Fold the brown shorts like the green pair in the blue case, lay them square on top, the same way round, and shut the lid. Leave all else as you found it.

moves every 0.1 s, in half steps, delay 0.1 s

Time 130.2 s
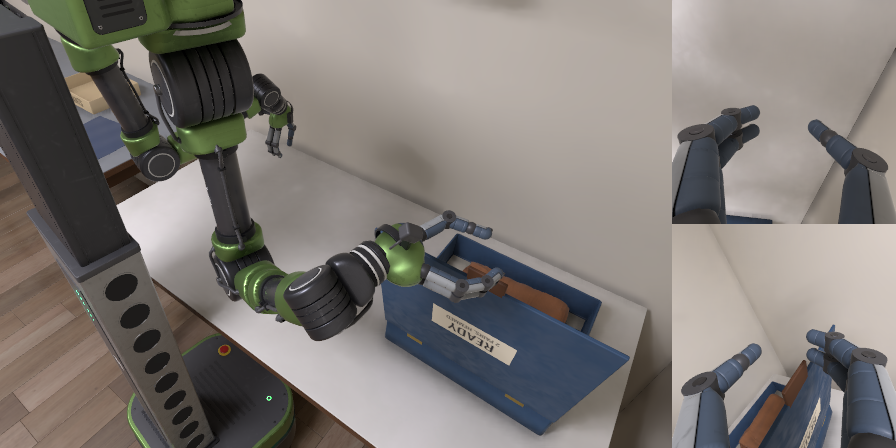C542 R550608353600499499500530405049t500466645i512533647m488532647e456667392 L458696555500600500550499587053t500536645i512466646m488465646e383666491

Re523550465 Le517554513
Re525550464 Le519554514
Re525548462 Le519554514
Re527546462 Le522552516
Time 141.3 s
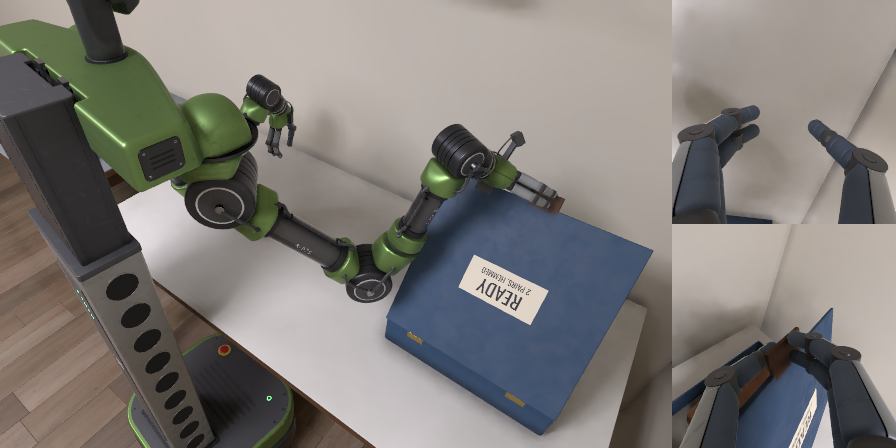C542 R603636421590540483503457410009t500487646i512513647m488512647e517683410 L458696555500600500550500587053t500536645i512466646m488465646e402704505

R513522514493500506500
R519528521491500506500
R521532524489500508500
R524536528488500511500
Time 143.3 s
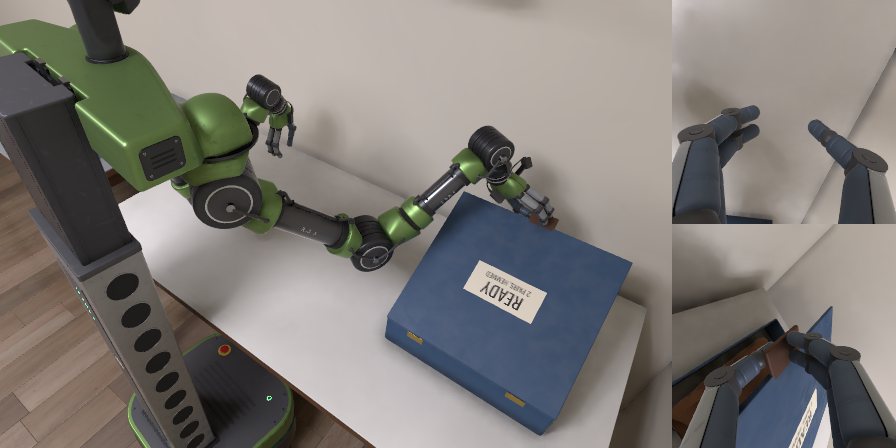C542 R623675447574555462520428434009t500486646i512512647m488512647e517678430 L458696555500600500550500587053t500536645i512466646m488465646e402704505

R515570515484500513500
R515568513484500513500
R513566512484498513500
R510564510486498513500t500506498i500498499m500498499
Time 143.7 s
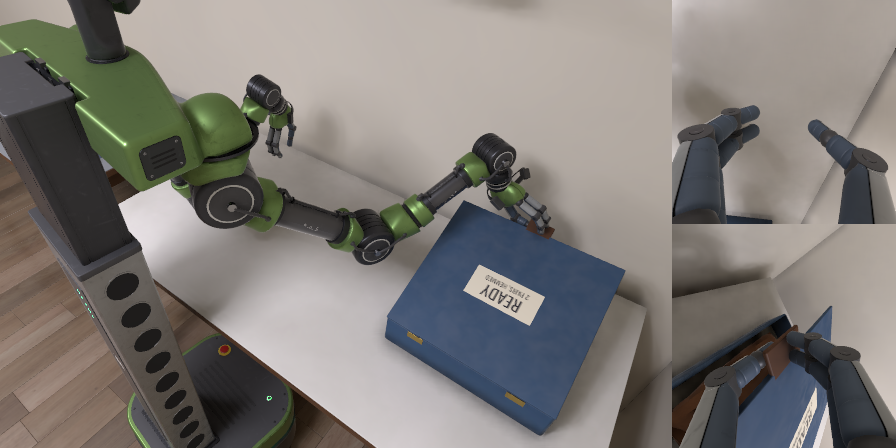C542 R626686450570557457525424441009t500486646i512512647m488512647e518675433 L458696555500600500550500587053t500536645i512466646m488465646e402704505

R510562508486498513500
R508558507488500511500
R507554503488500511500
R504550501490500510500
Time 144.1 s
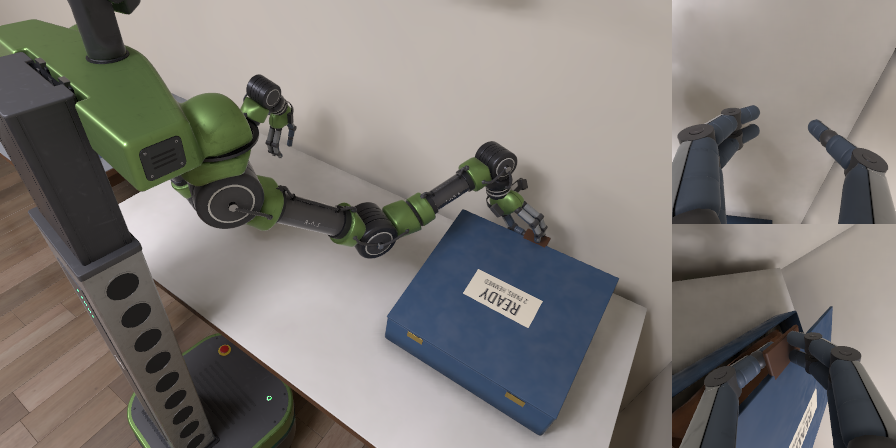C542 R628696452567558453530421447009t500486646i512512646m488512647e519673435 L458696555500600500550500587053t500536645i512466646m488465646e402704505

R504544501489500508500
R502540500491500508500
hold
R499514494
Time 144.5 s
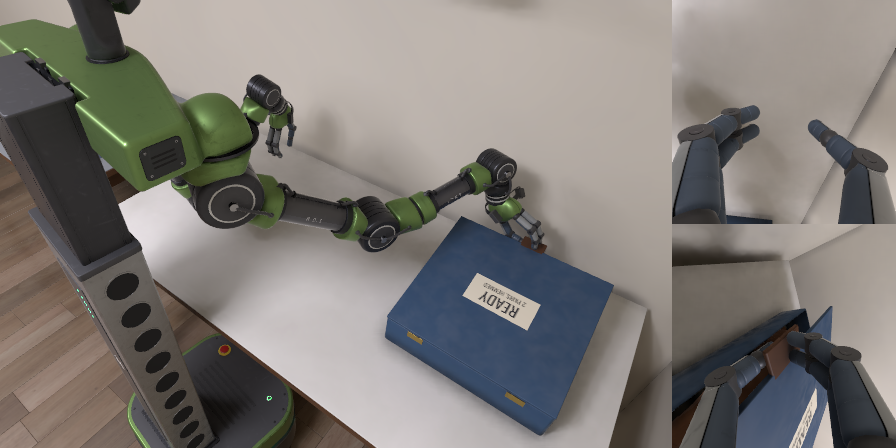C542 R629702453565557450533420451008t500486646i512512646m488512647e521670437 L458696555500600500550500587053t500536645i512466646m488465646e402704505

hold
hold
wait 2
R498502492500500502500
R501506494
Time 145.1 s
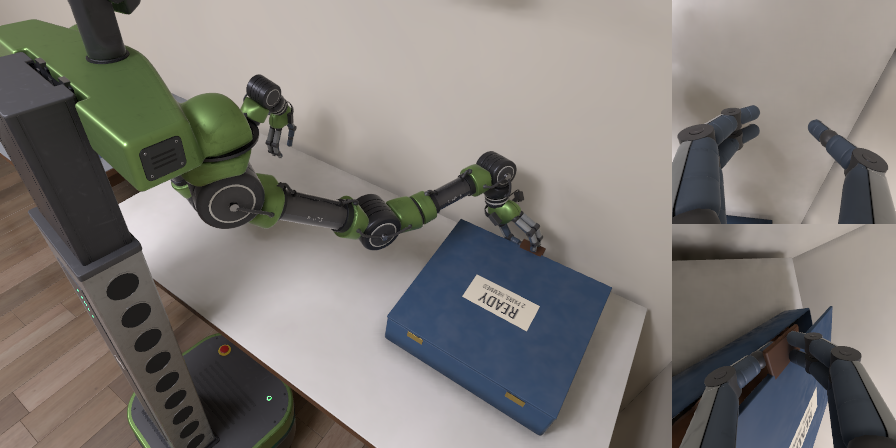C542 R629703453564558449534419452008t500486646i512512646m488512647e521669437 L458696555500600500550500587053t500536645i512466646m488465646e402704505

R501510494499500504500
R501512494499500504500
R501514494499500504500
R501514494499500504500
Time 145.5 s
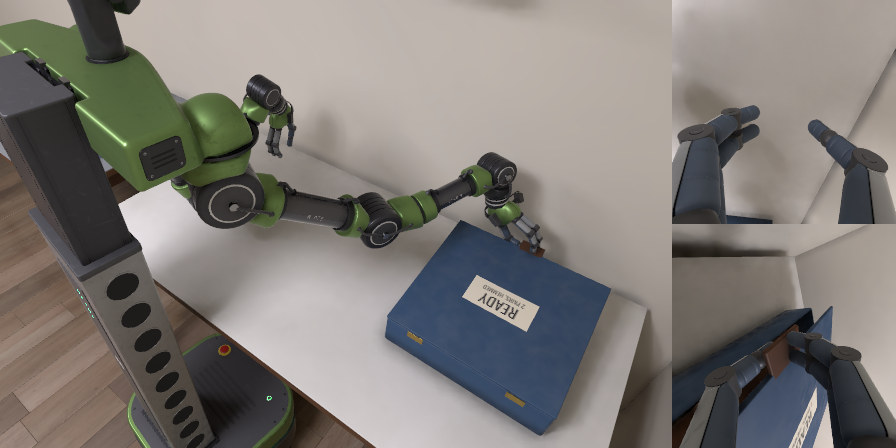C542 R629705453563558449536419453009t500486646i512512646m488512647e522668437 L458696555500600500550500587053t500536645i512466646m488465646e402704505

R501514494498500502500
R501512494498500502500
R501514494498500502500
R501514494499500504500
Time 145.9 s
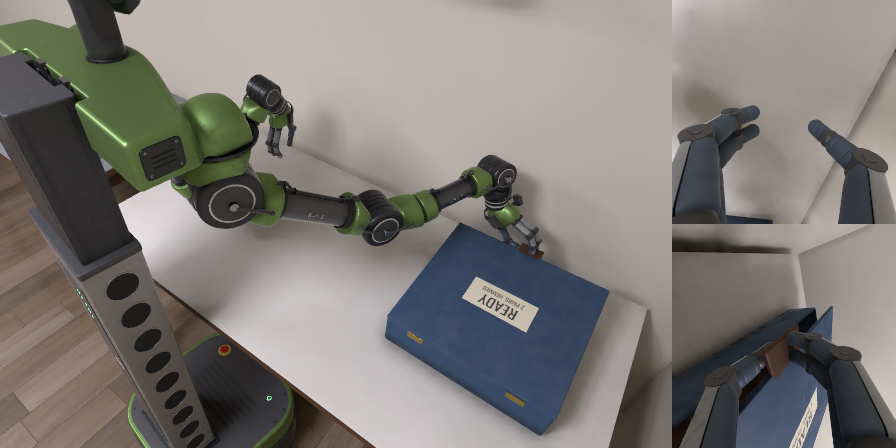C542 R629707454563558448537419454009t500486646i512512646m488512647e522667438 L458696555500600500550500587053t500536645i512466646m488465646e402704505

R501514494499500504500
R501514494497500505500
R500512492t500506497i500499500
R500512492498500502500
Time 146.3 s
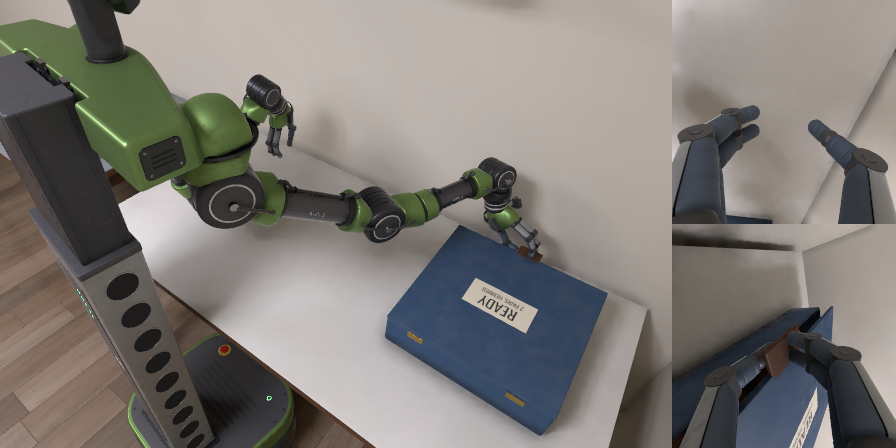C542 R629710454561558446538419456009t500486646i512512646m488512647e523664439 L458696555500600500550500587053t500536645i512466646m488465646e402704505

R500512492498500502500
R501514494498500502500
R501514494499500504500
R499512494499500504500
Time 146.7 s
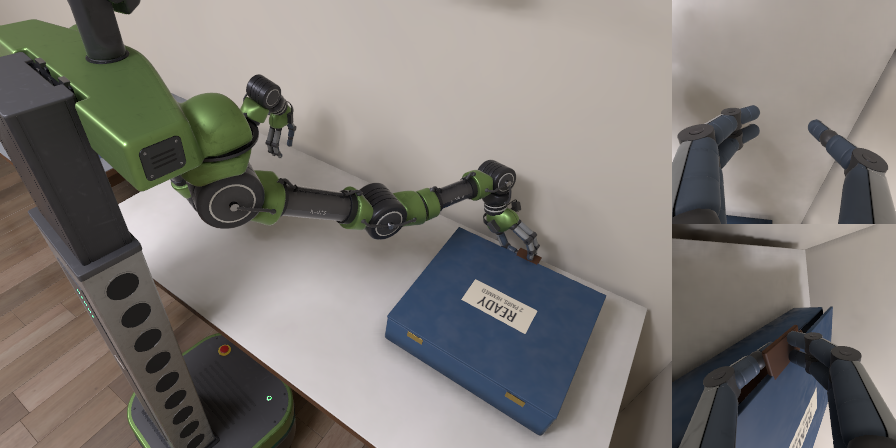C542 R629713454561558445539418458009t500486645i512512646m488512646e524662440 L458696555500600500550500587053t500536645i512466646m488465646e402704505

R499510494
R498510492498502502500
R498510492498502502500
R498508492
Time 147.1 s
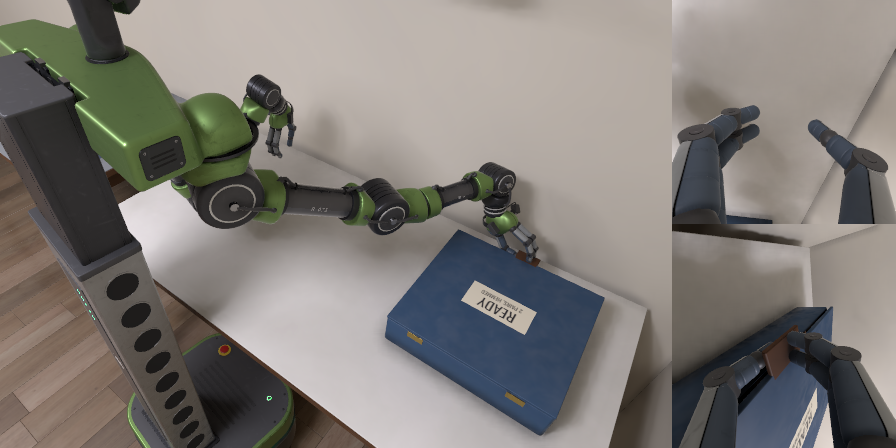C542 R629715454560558444541418459009t500486645i512512646m488512646e525659440 L458696555500600500550500587053t500536645i512466646m488465646e402704505

R498506492500500502500
R498506492500500502500
R498506492500500502500
R498508492500500502500
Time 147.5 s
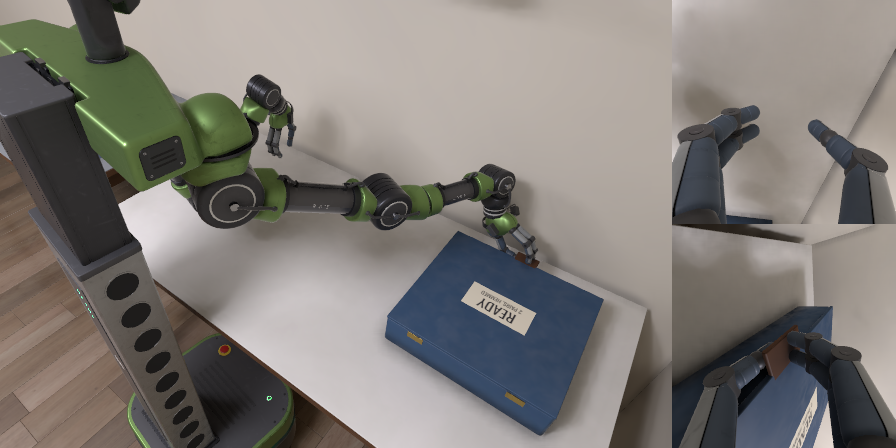C542 R629716454559557443541418460009t500486645i512512646m488512646e526656441 L458696555500600500550499587053t500536645i512466646m488465646e402704505

R495498497500500500500
hold
hold
hold
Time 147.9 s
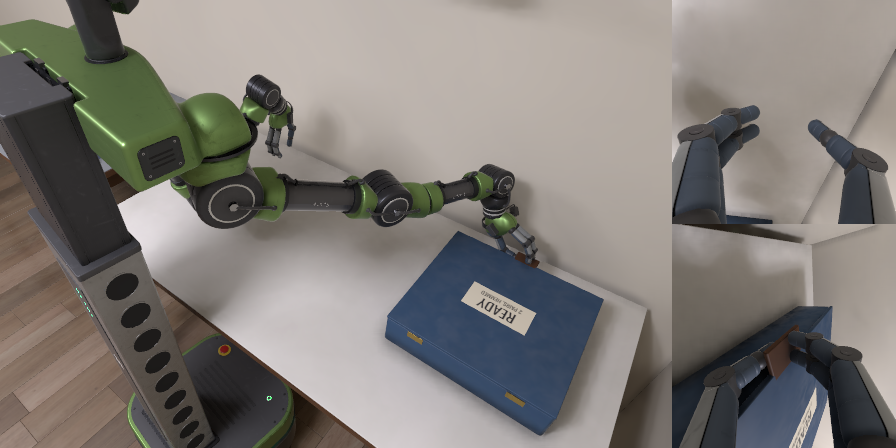C542 R629716454559557443541418461008t500487645i512513646m488513647e526656441 L458696555500600500550500587053t500536645i512466646m488465646e402704505

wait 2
Rt500504499
Rt500501500i500499500m500499500
Rt500499500i500501500m500501500
Rt500498500i500503500m500503500
Rt500497499i500504500m500504500
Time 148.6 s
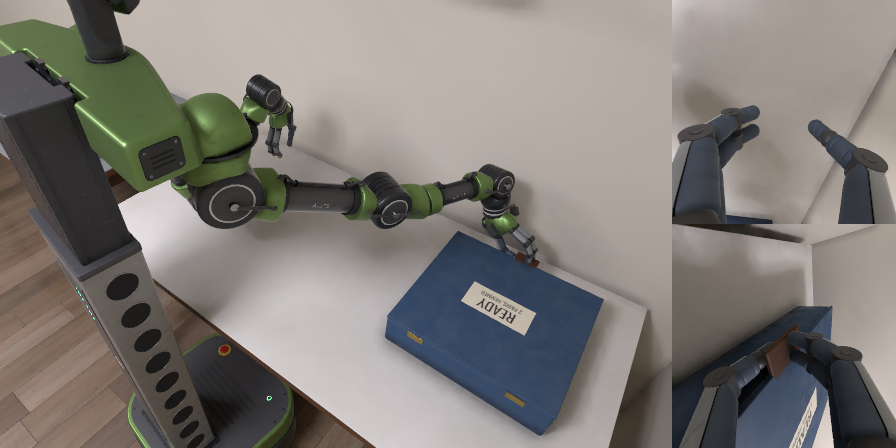C542 R629716454559557443541418461011t500485645i512514646m488514647e526657441 L458696555500600500550499587053t500536645i512466646m488465646e402704505

Rt500496500i500505500m500505500
Rt500488500i500512500m500512500
Rt500483501i500517500m500517500
Rm500514500
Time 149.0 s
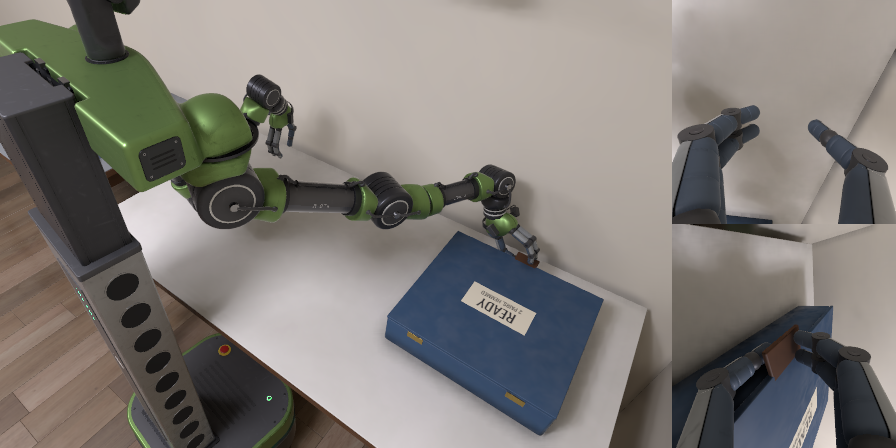C542 R630716454559557443541418460033t500474645i512525647m488525647e526657441 L458696555500600500550500587053t500536645i512466646m488465646e402704505

hold
hold
R496496499t500498500
hold
hold
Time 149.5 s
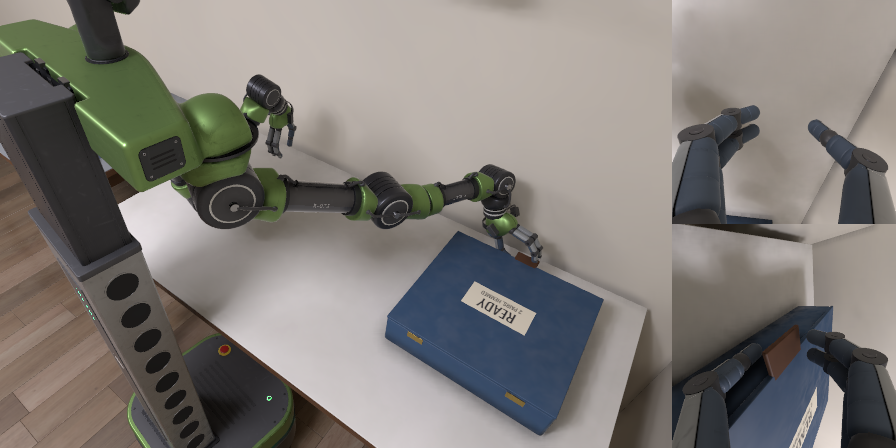C542 R630716454559557443541418460050t500466646i512533647m488533647e526656441 L458696555500600500550500587053t500536645i512466646m488465646e402704505

hold
hold
R494496499
R492494500
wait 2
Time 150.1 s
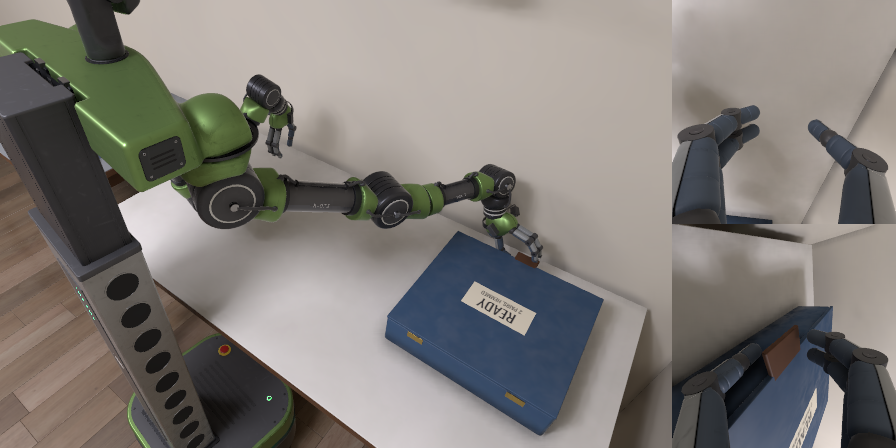C542 R629716454559557443541418460050t500466646i512533647m488533647e526657441 L458696555500600500550500587053t500536645i512466646m488465646e402704505

hold
hold
R490496502t500496500i500504500m500504500 Lt500504500i500495500m500496500
R487496507t500488500i500512500m500512500 Lt500513500i500487500m500487500
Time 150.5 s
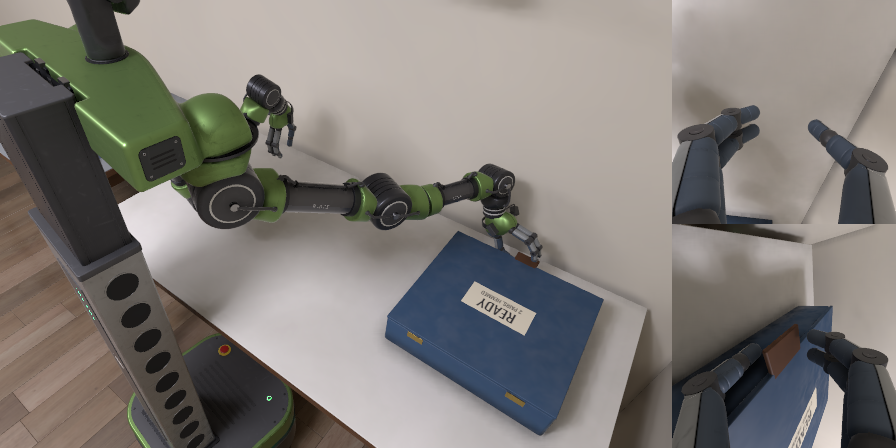C542 R629716454559557443541418460052t500465646i512534647m488534647e526658441 L458696555500600500550500587055t500536645i512465646m488465646e402704505

R480496512t500480500i500520500m500520500 Lt500520500i500479500m500479500
R477496515t500475500i500525500m500525500 Lt500525500i500477500m500477500
R471496518t500475500i500527500m500527500 Lt500527500i500474500m500474500
R470494523t500479500i500521500m500521500 Lt500516501i500484501m500484501
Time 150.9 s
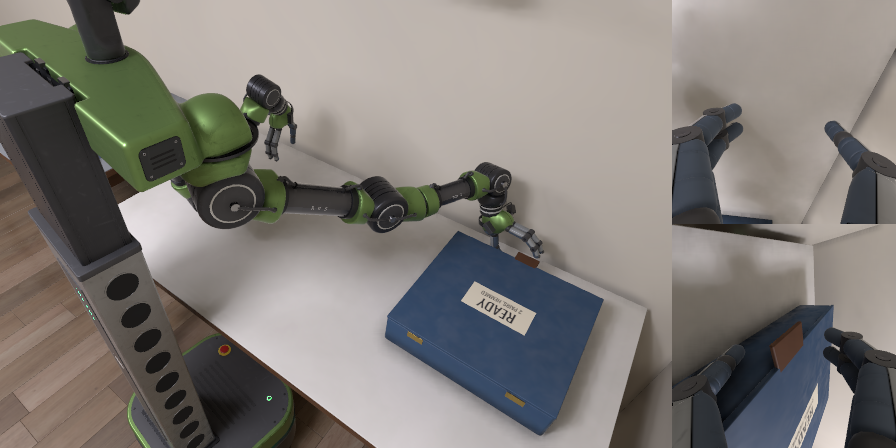C542 R626716456559557443541418460105t500438646i512561647m488561648e523661442 L458696555500600500550500587109t500564646i512438647m488438647e402704505

R466494525i500513499m500513499 Lt500509500i500491500m500490500
R463492528t500494499 Lt500504499i500495499m500495499
R459492529 Li500496499
R456488532
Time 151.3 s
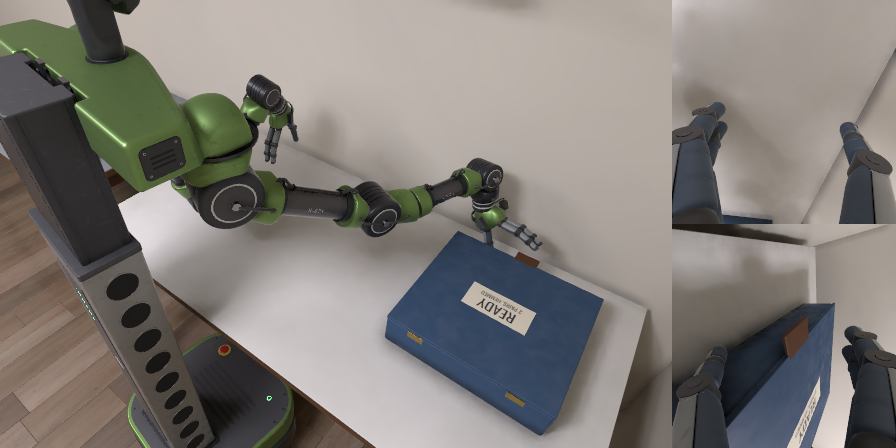C542 R621715461559557443541418460126t500425646i512573647m488573647e520666443 L458696555500600500550500587126t500574646i512427646m488427646e402704505

R452480535500498498500 Li500499500
R448468535500496498500 Lm500499500
R443450539497494496500
R439434539495490495500
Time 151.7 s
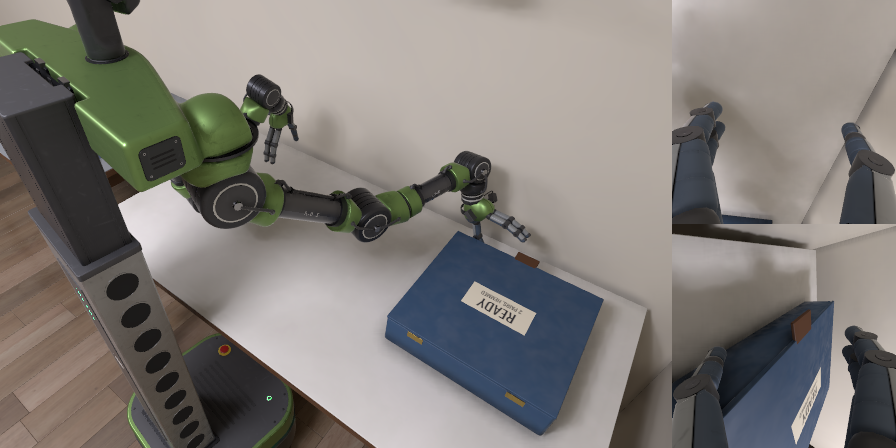C542 R613710467561556444541417462126t500425645i512573647m488573647e514672445 L458696555500600500550500587126t500575645i512426646m488426646e402704505

R435424540494488491500
R433424542494484491500
R433430541494484491500
R432440539494484491500
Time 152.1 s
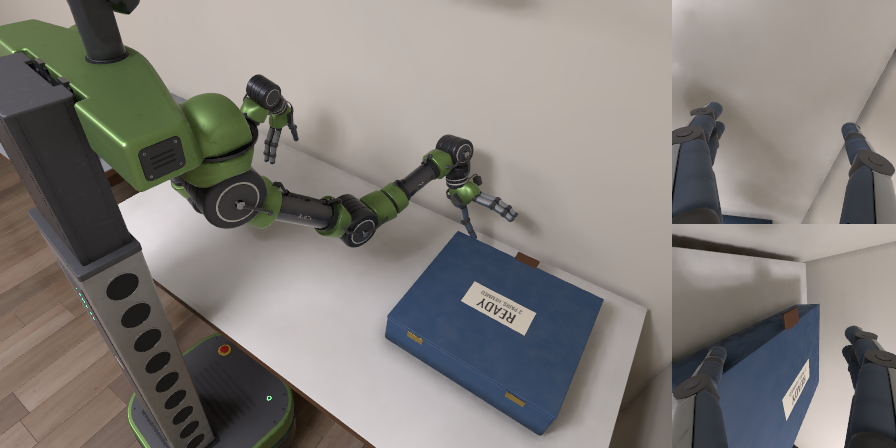C542 R605700473567552448540415467126t500425645i512573647m488573647e507679447 L458696555500600500550500587126t500575645i512426646m488426646e402704505

R430450537494482491500
R432454535494482491500
R431460531494480491500
R430462529496480489500
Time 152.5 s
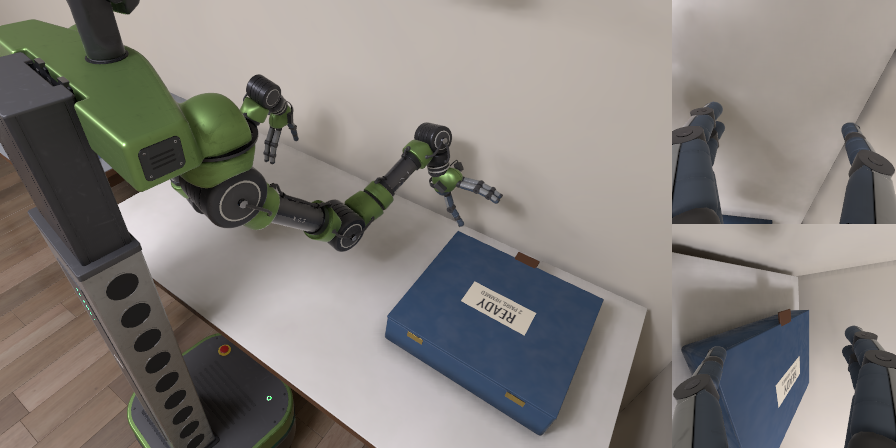C542 R595692479575547454539412473126t500425645i512573647m488573647e500684448 L458696555500600500550500587126t500575645i512426646m488426646e402704505

R432466524496478489500
R433468522496478491500
R435472520496478491500
R439476519496478491500
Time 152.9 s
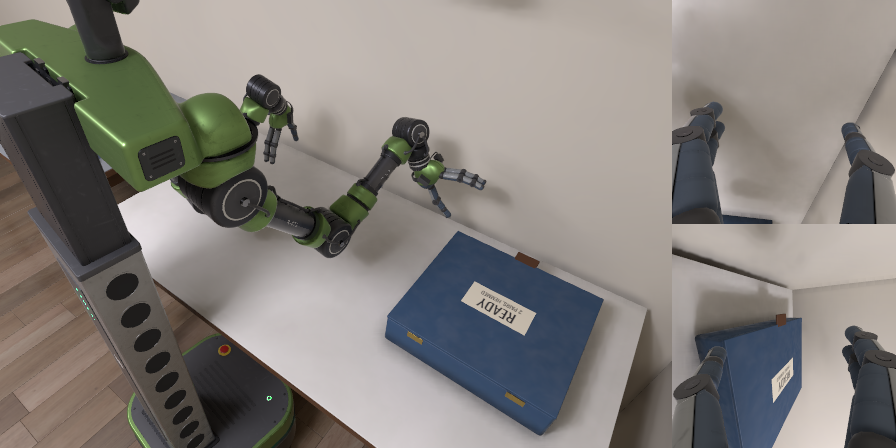C542 R584687484582542462537409480126t500425645i512573647m488573647e492690448 L458696555500600500550500587126t500575645i512426646m488426646e402704505

R440482517496478491500
R446484513498480490500
R450486513498482492500
R457490509499484494500
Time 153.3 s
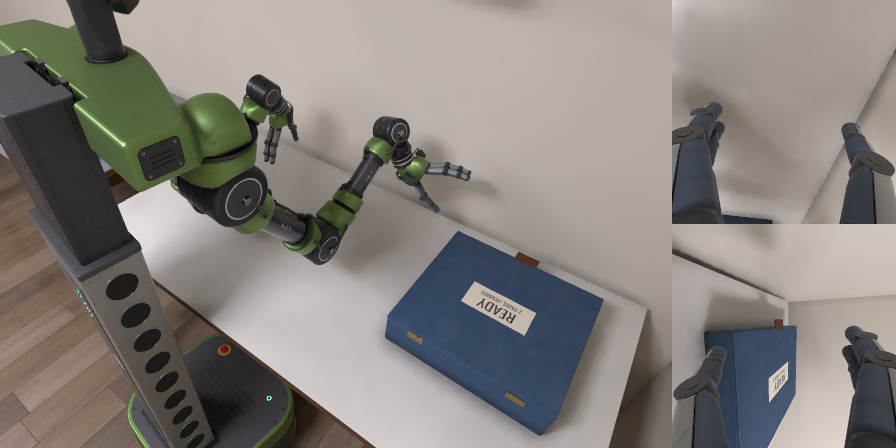C542 R576685487588538471535407485126t500425645i512573647m488573647e485695446 L458696555500600500550500587126t500575645i512426646m488426646e402704505

R469492507499488496500
hold
hold
hold
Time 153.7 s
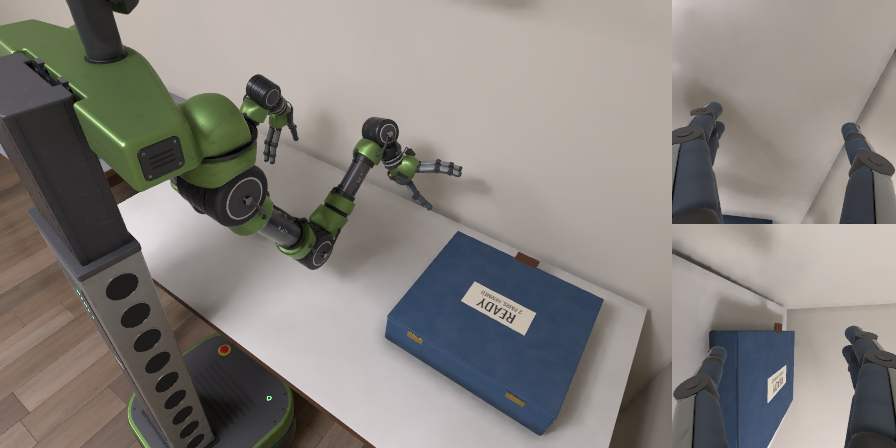C542 R572684488590536476534407488126t500425645i512573647m488573647e483697445 L458696555500600500550500587126t500575645i512426646m488426646e402704505

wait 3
R500500498
R502500500
hold
R502500500
hold
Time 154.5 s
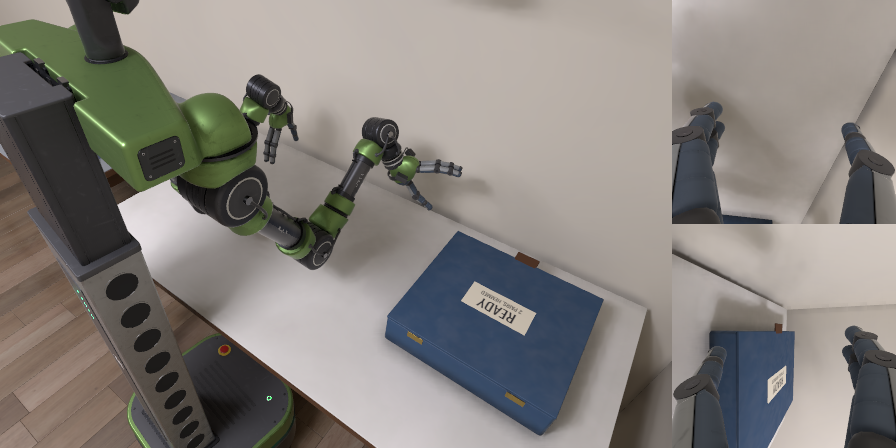C542 R573684488590536476534407488126t500425645i512573647m488573647e483697445 L458696555500600500550500587126t500575645i512426646m488426646e402704505

hold
hold
hold
hold
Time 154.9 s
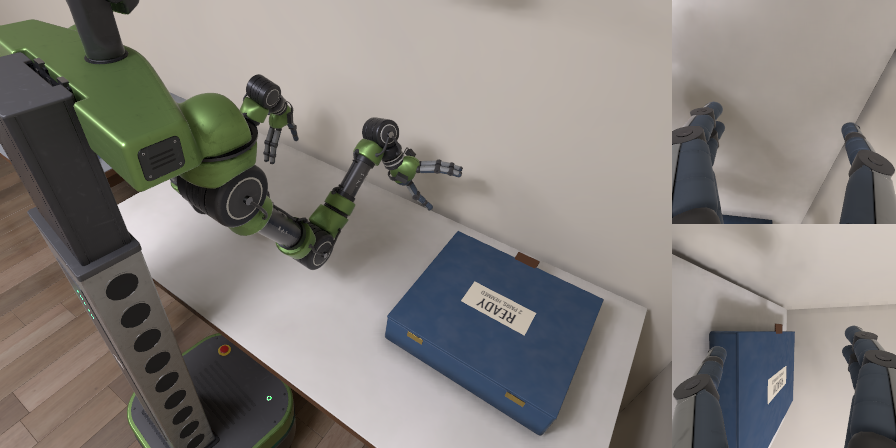C542 R573684488590536476534407488126t500425645i512573647m488573647e483697445 L458696555500600500550500587126t500575645i512426646m488426646e402704505

hold
hold
hold
hold
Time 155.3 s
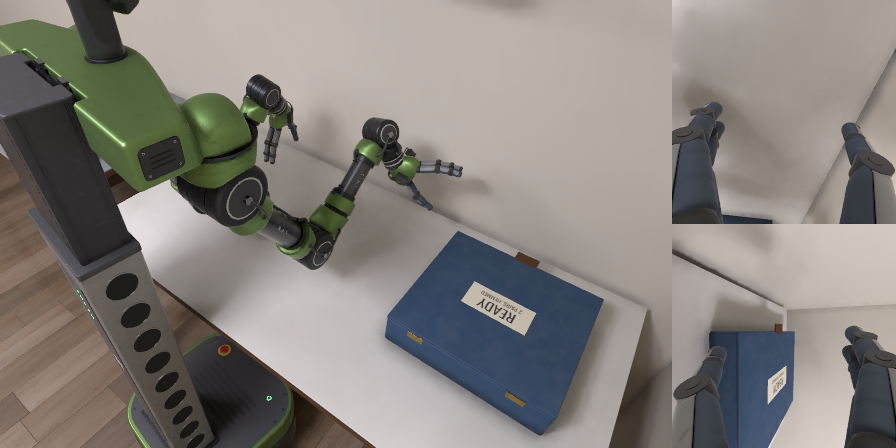C542 R573684488590536476534407488126t500425645i512573647m488573647e483697445 L458696555500600500550500587126t500575645i512426646m488426646e402704505

done
